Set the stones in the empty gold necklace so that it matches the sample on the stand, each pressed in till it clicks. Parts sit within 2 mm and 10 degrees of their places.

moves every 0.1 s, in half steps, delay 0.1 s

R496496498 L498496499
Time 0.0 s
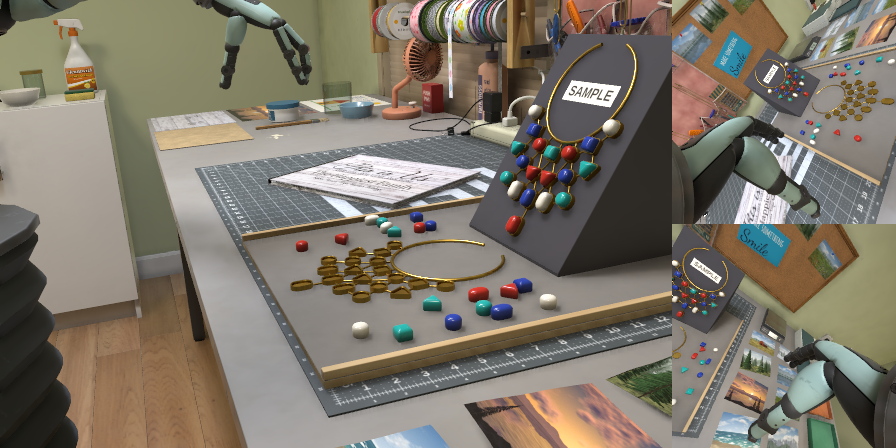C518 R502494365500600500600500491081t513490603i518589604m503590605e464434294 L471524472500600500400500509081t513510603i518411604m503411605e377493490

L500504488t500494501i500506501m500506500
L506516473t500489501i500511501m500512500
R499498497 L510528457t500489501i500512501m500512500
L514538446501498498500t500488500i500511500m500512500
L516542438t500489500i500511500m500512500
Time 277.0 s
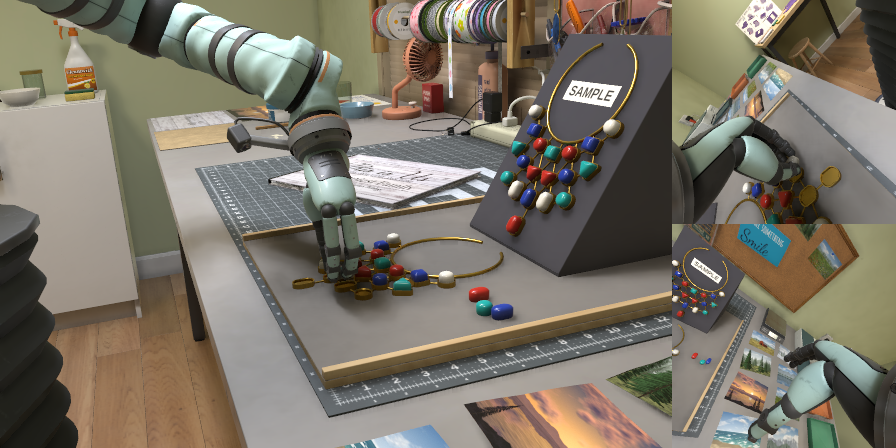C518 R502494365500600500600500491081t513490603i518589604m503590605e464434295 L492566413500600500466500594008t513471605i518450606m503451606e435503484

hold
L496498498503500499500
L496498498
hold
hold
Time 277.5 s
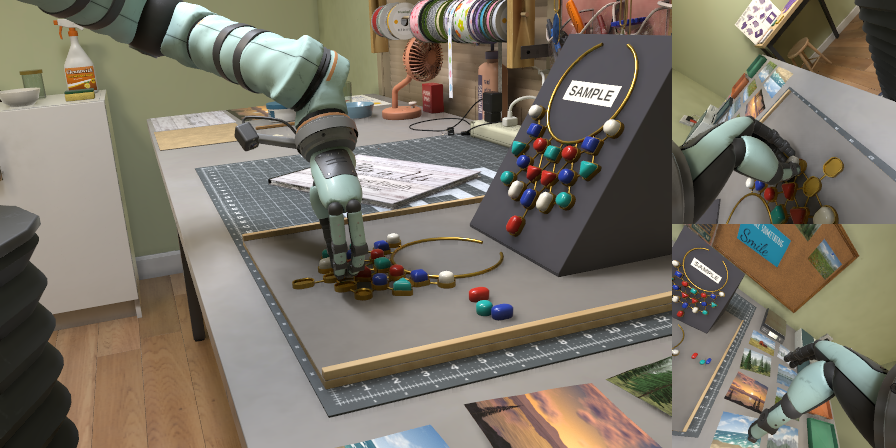C518 R502494365500600500600500491081t513490603i518589604m503590605e464434295 L492566414500600500467500594008t513471605i518450606m503451606e435503484

L499506497500504500500
L499514497500506500500
L499512497
L498508499
hold
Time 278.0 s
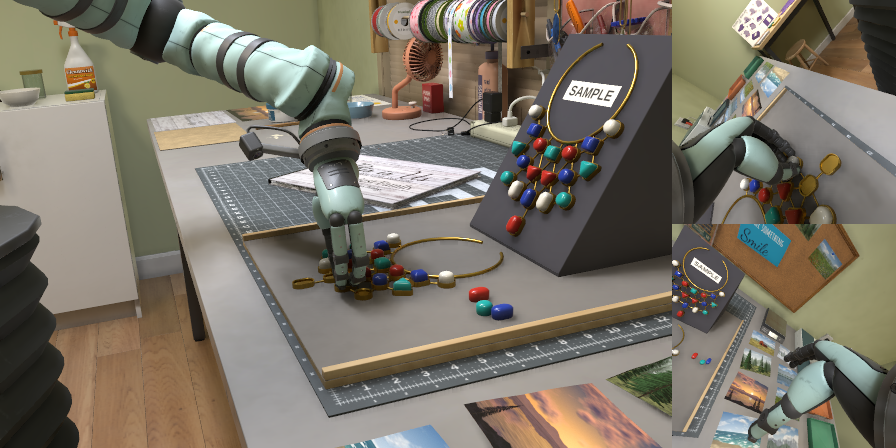C518 R502494365500600500600500491081t513490603i518589604m503590605e464434295 L493569414500600500469500595008t513471605i518451606m503451606e435505483

L498500499
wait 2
Lt500497499i500502499m500502499
L498498499500500500500t500499500i500499500m500500501
L498496499t500501500m500499500
Lt500502500i500498500m500498500
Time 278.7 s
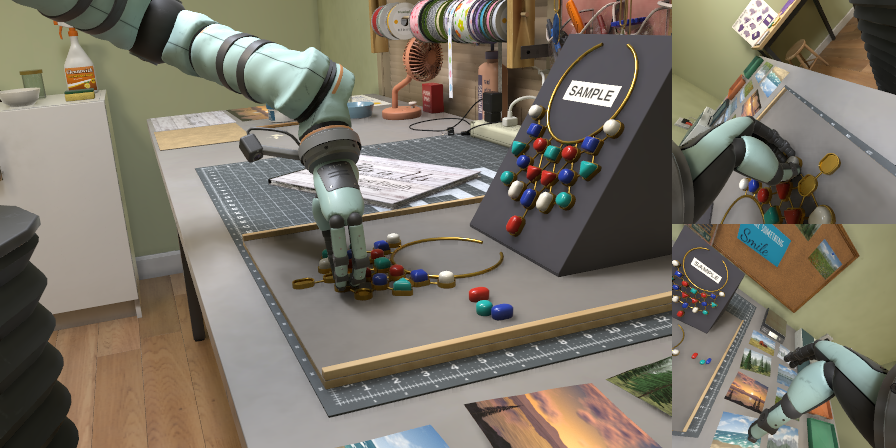C518 R502494365500600500600500491081t513490603i518589604m503590605e464434295 L493569414500600500469500595009t513472605i518450605m503451606e435505483

L498496499t500502500i500498500m500497500
L498494499t500503500i500497500m500497500
L498490499500498500500t500501500i500498500m500497500
L496488498500496500500
L496490498t500499500m500500499
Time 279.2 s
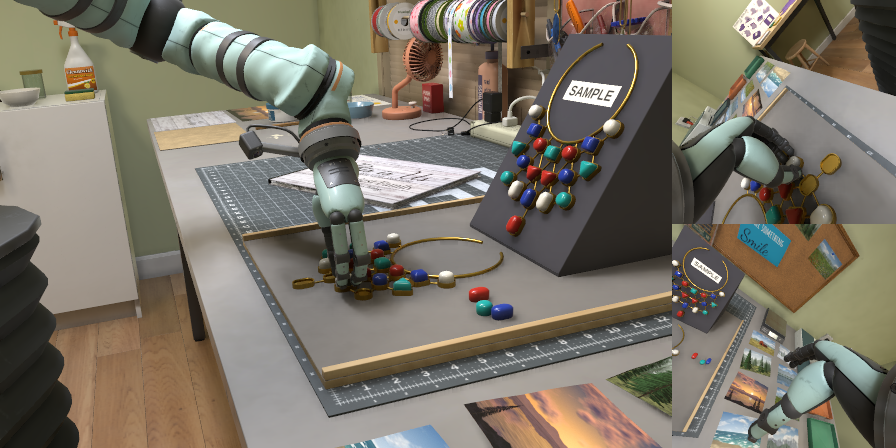C518 R502494365500600500600500491081t513490603i518589604m503590605e464434295 L493568414500600500468500595015t513475605i518447606m503447606e435505484

Li500501500
hold
hold
Lt500493499i500506500m500505500
L499498497
Li500506500m500505500
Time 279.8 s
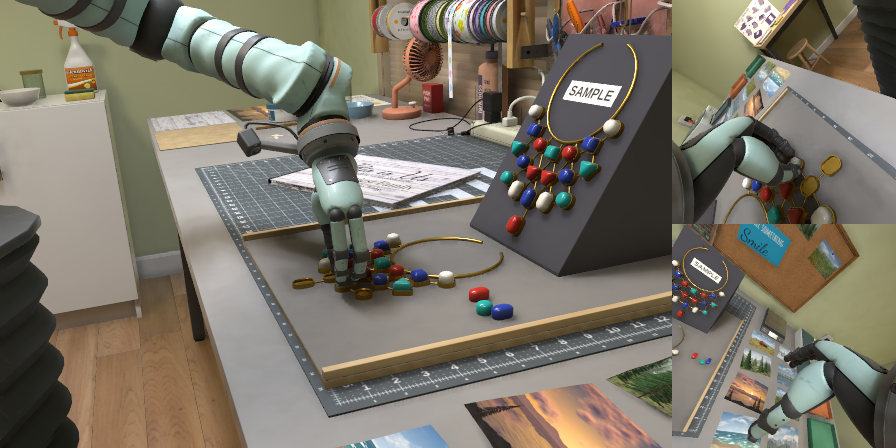C518 R502494365500600500600500491081t513490603i518589604m503590605e464434295 L493567414500600500468500595009t513472605i518450606m503450605e435504484

Lt500499500i500507500m500505500
L498496499t500501500i500501499m500505500
Lt500496498i499504498m500501499
Lt500491497i499504498
Lt500493498
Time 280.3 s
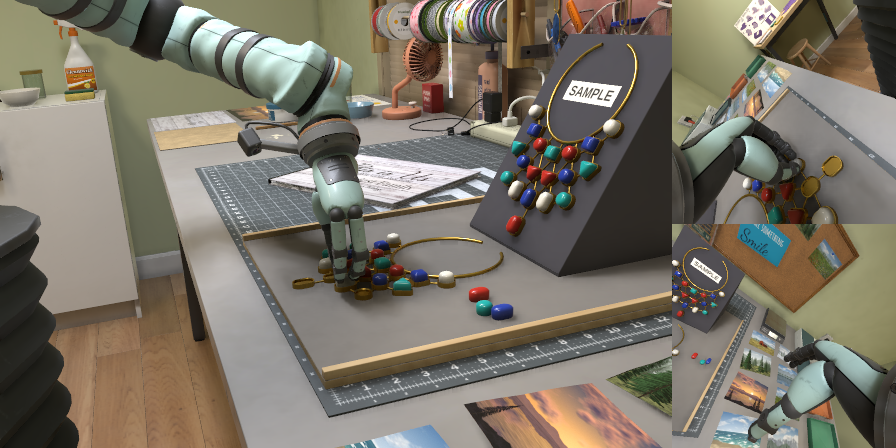C518 R502494365500600500600500491081t513490603i518589604m503590605e464434295 L493567414500600500468500595002t513469604i518455605m503454605e435504484

L498502499m500501499
L498510499i500503498
L498518499i500504499
L498526499t501496499
L499528502
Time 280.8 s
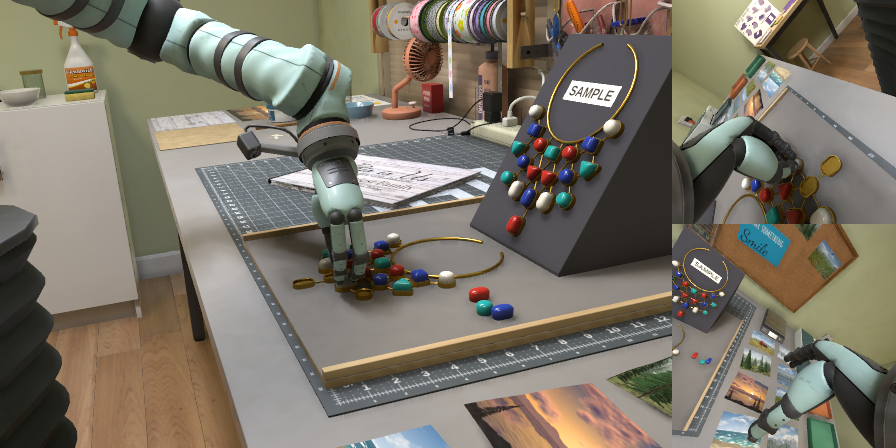C518 R501494365500600500600500491081t513490603i518589604m503590605e464434295 L493568414501600500468501595000t513467604i518457605m503454604e435505483

L499530502
hold
hold
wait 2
L499514502
L499500502
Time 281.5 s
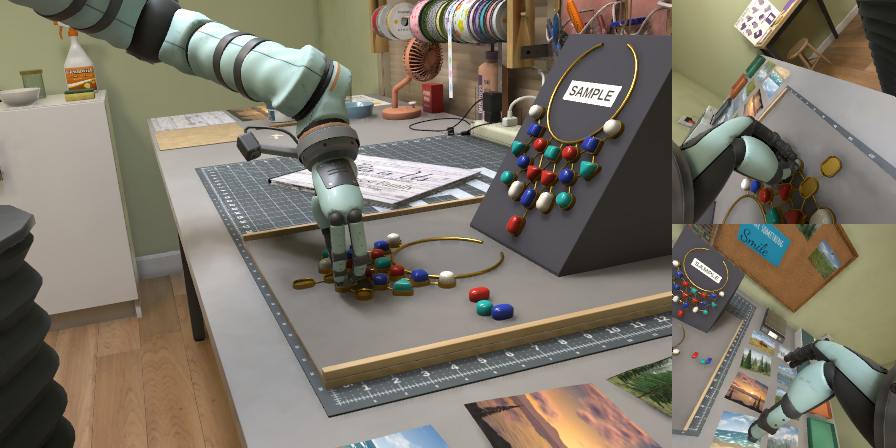C518 R501494365500600500600500491081t513490603i518589604m503590605e464435295 L493568414501600500468501595000t512468603i518457605m503454604e435505483

L499498502
hold
Lt500496499
hold
Lt500497499i499503499
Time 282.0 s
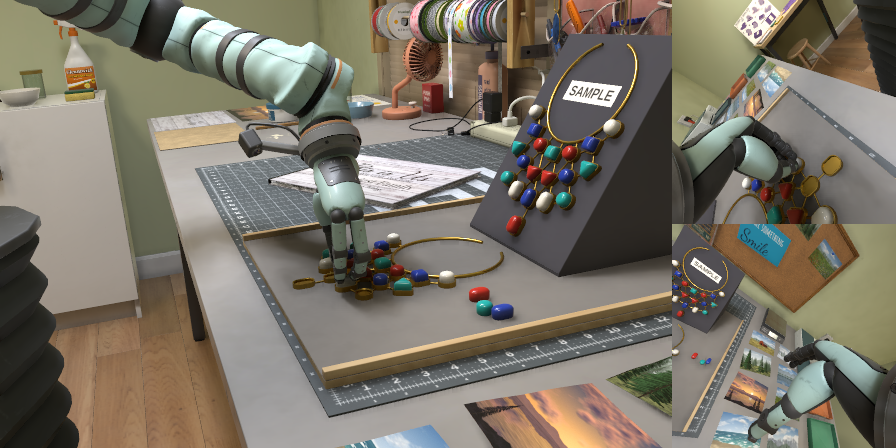C518 R502494365500600500600500491081t513490603i518589604m503590605e464434295 L493567414500600500468500595000t513467604i518456605m503454605e435504484

L498500499t500499500i500501500
L498498499t500501500i500499500m500499500
Lt500502500m500498500
L498496499t500502500i500498500m500497500
L498486499t500503500i500497500m500497500
L498476499t500506500i500492500m500494500
L499472497500494500500t500507501i500490500m500494501
L501474494500486500500i500492500
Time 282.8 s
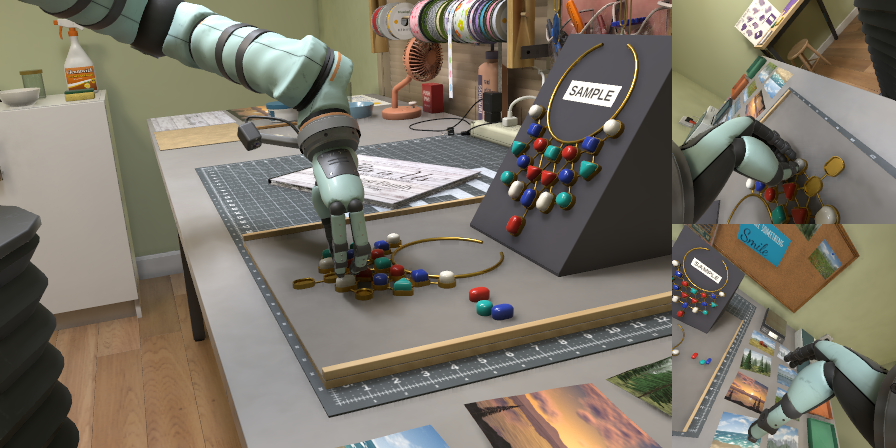C518 R502494365500600500600500491081t513490603i518589604m503590605e464434295 L493565414500600500468500595006t513470604i518453605m503450604e435503484

L507482492500476500500
L512490491500468500500t500502500
L516494488500466500500
L517494486500464500500
L519492486500464500500t500501500
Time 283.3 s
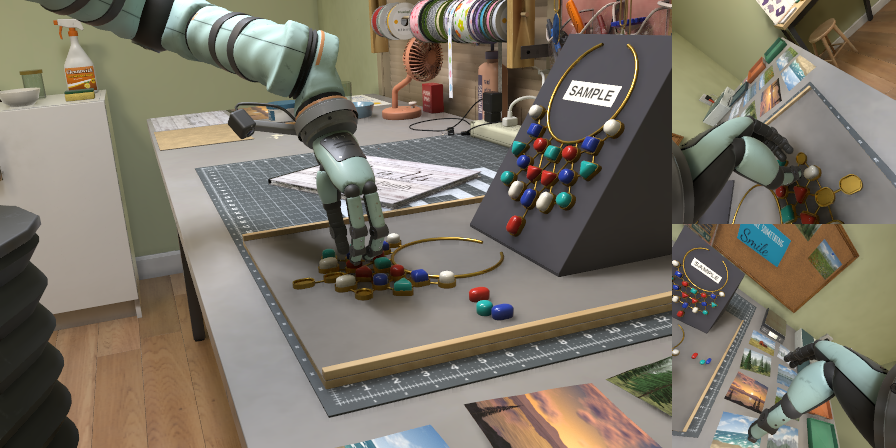C518 R502494365500600500600500491081t513490603i518589604m503590605e464434295 L496561412500600500446500584018t513476604i518445605m503445605e436502484

L519492486501464498500
L518492485501464498500
L518492485500464500500
L519492486500464500500
L518492487498464499500
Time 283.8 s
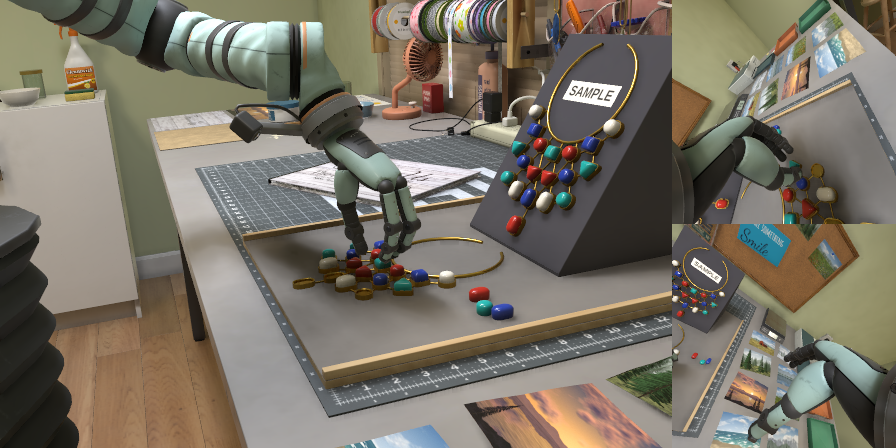C518 R502494365500600500600500491081t513490603i518589604m503590605e464434295 L502560409500600500420500560019t513477604i518445605m503445605e438508480

L518494487499464497500
L518496485501466498500
L518496485500466500500
L518496485500464500500
L519496486500464500500
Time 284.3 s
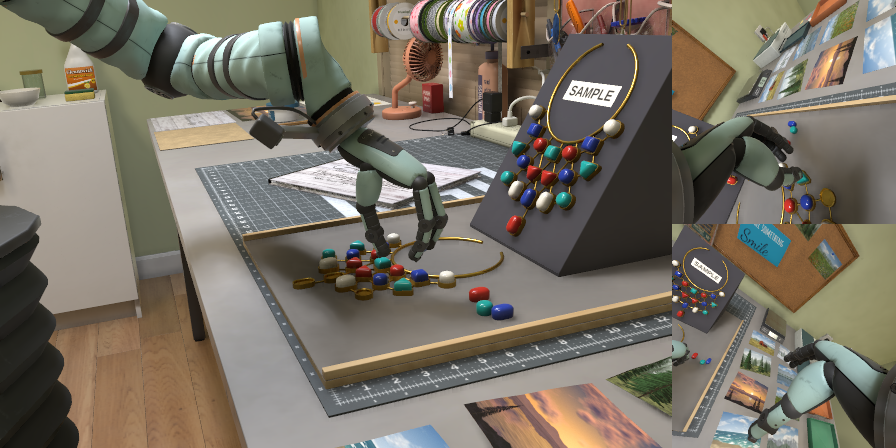C518 R502494365500600500600500491081t513490603i518589604m503590605e464434295 L507559405500600499405500530019t513477604i518445605m503445605e442516473

L518498487500464500500
L517498486501464498500
L518498485503464499500
L518500485502466501500
L519500486500466500500
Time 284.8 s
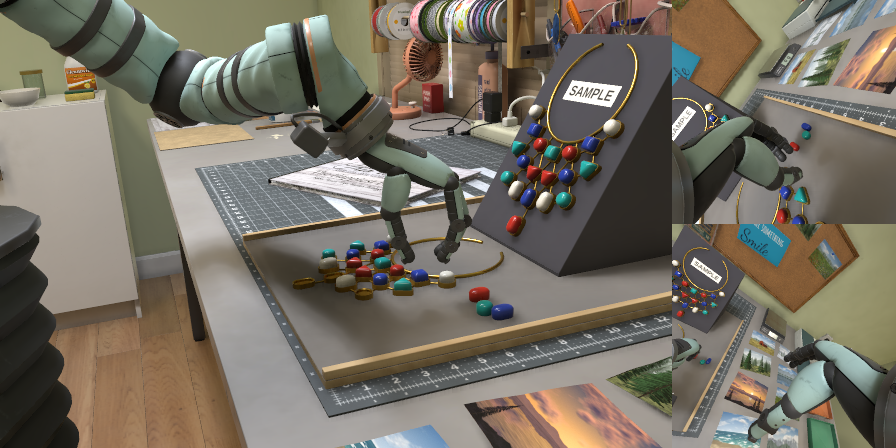C518 R502494365500600500600500491081t513490603i518589604m503590605e464434295 L513559402500600500400500495019t513477604i518445605m503445605e447524462

L518500487500464500500
L518500487501464498500
L518502485501464498500
L518502485500464500500
L519502486500466500500
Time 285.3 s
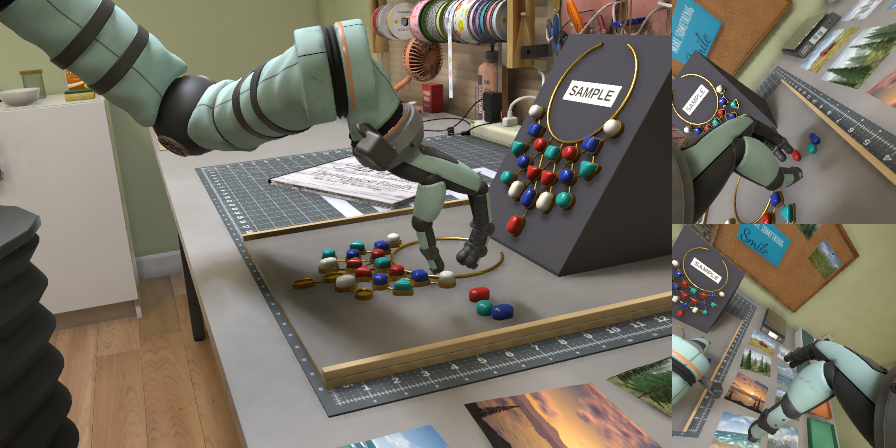C518 R502494365500600500600500491081t513490603i518589604m503590605e464434295 L519561398500600500408500462019t513477604i518445605m503445605e451531447

L517502486501466498500
L515502490501464498500e514504446
L512500491501466498500
L507500492500474500500
L503500495500482500500
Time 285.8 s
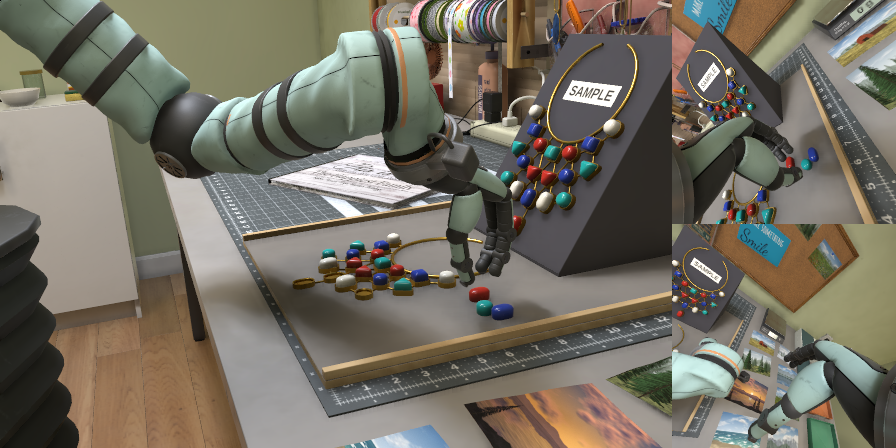C518 R502494365500600500600500491081t513490603i518589604m503590605e464434295 L524562395500600500426500433019t513477604i518445605m503445605e454533431

L501498498
hold
L498498499
hold
hold
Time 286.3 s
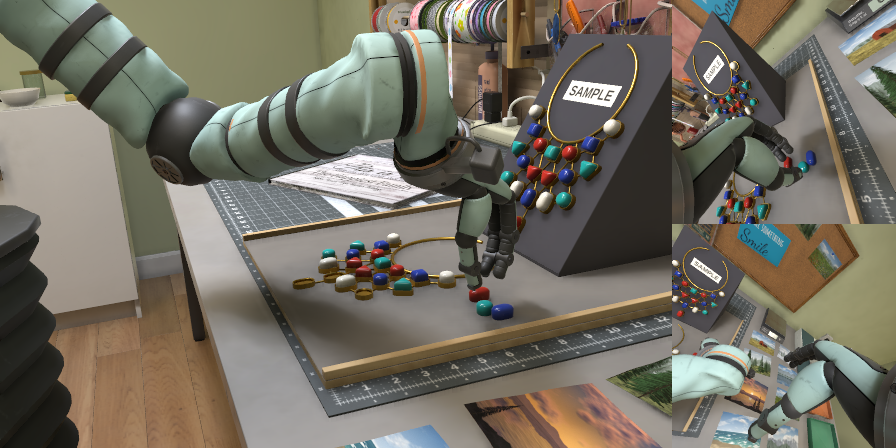C518 R502494365500600500600500491081t513490603i518589604m503590605e464434295 L525562394500600499431500427019t513477604i518445605m503445605e455534428

L500520500500492500500
L500542500500484500500
L500532500
L498512499
L498502499
